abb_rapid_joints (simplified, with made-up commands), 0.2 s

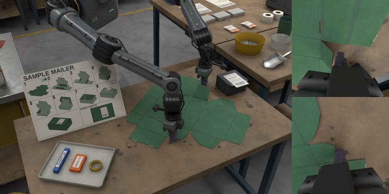R joints 82 18 -115 42 -62 13 115, 643 -272 13, 5 0 -100, 7 -100 0, 0. L joints 90 8 -125 57 -58 16 -31, 613 125 39, 5 0 -100, -7 100 0, 0. Torso joints 422. Base. Camera 1081 -1152 1002, -43 66 -61, 85 53 -2
T_ROB_R: MoveAbsJ [81.7,18.3,-115.0,41.9,-62.3,13.3,115.0], v10, fine, tool0;
T_ROB_R: g_MoveTo 0.0;
T_ROB_L: MoveAbsJ [90.1,7.9,-124.8,57.2,-58.3,15.8,-31.2], v10, fine, tool0;
T_ROB_L: g_MoveTo 0.0;
Set_torso [422.0];
Set_base [0.0,0.0,0.0];

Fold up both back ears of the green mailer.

T_ROB_R: MoveAbsJ [81.7,18.4,-114.8,42.5,-62.3,12.8,115.4], v20, fine, tool0;
T_ROB_L: MoveAbsJ [91.2,5.6,-123.9,56.2,-60.2,16.7,-30.2], v150, fine, tool0;
